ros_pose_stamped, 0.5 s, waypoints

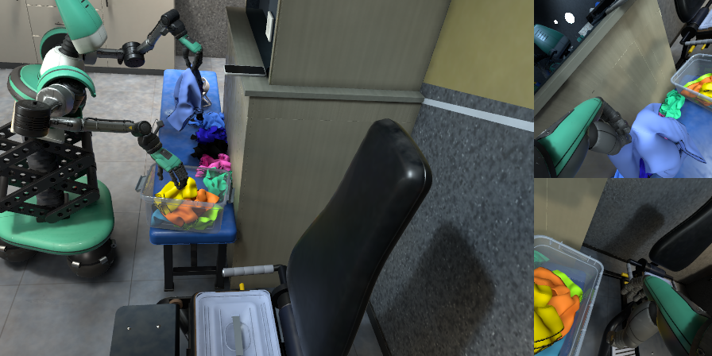R 436 -504 291, 1 -1 -100, 80 -61 1, 72, tips 15 3 124, 21 90 125, 4 90 125, -12 91 121, -27 92 108. L 623 7 493, 1 0 -100, -82 58 -1, 0, tips 15 -36 125, 21 -50 125, 5 -50 126, -13 -48 122, -27 -49 109. Base. Camera 200 -1809 1300, 34 73 -59, 93 -34 11
right_pose: {position: {x: 0.4365, y: -0.5037, z: 0.2906}, orientation: {x: 0.896, y: 0.444, z: 0.001, w: 0.004}}
right_gripper: {position: 0.0719}
right_thumb: {thumb_x: 0.0150, thumb_y: 0.0033, thumb_z: 0.1242}
right_index: {index_x: 0.0212, index_y: 0.0899, index_z: 0.1251}
right_middle: {middle_x: 0.0040, middle_y: 0.0905, middle_z: 0.1255}
right_ring: {ring_x: -0.0124, ring_y: 0.0911, ring_z: 0.1215}
right_little: {little_x: -0.0274, little_y: 0.0922, little_z: 0.1081}
left_pose: {position: {x: 0.6225, y: 0.0068, z: 0.4927}, orientation: {x: -0.460, y: 0.888, z: -0.004, w: 0.003}}
left_gripper: {position: 0.0000}
left_thumb: {thumb_x: 0.0145, thumb_y: -0.0364, thumb_z: 0.1248}
left_index: {index_x: 0.0212, index_y: -0.0499, index_z: 0.1255}
left_middle: {middle_x: 0.0047, middle_y: -0.0499, middle_z: 0.1260}
left_ring: {ring_x: -0.0126, ring_y: -0.0475, ring_z: 0.1224}
left_little: {little_x: -0.0273, little_y: -0.0486, little_z: 0.1094}
base: {forward: 0.0000, left: 0.0000, turn_left: 0.000}

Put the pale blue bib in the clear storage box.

right_pose: {position: {x: 0.4368, y: -0.5037, z: 0.2902}, orientation: {x: 0.896, y: 0.444, z: 0.001, w: 0.003}}
right_thumb: {thumb_x: 0.0151, thumb_y: 0.0034, thumb_z: 0.1242}
right_index: {index_x: 0.0213, index_y: 0.0900, index_z: 0.1251}
right_middle: {middle_x: 0.0035, middle_y: 0.0903, middle_z: 0.1254}
right_little: {little_x: -0.0273, little_y: 0.0923, little_z: 0.1084}
left_pose: {position: {x: 0.6226, y: 0.0061, z: 0.4927}, orientation: {x: -0.459, y: 0.888, z: -0.003, w: 0.003}}
left_thumb: {thumb_x: 0.0205, thumb_y: -0.0792, thumb_z: 0.1001}
left_index: {index_x: 0.0182, index_y: -0.0258, index_z: 0.1126}
left_middle: {middle_x: 0.0050, middle_y: -0.0363, middle_z: 0.1183}
left_ring: {ring_x: -0.0124, ring_y: -0.0472, ring_z: 0.1219}
left_little: {little_x: -0.0271, little_y: -0.0490, little_z: 0.1094}
base: {forward: -0.0424, left: -0.1036, turn_left: 0.049}
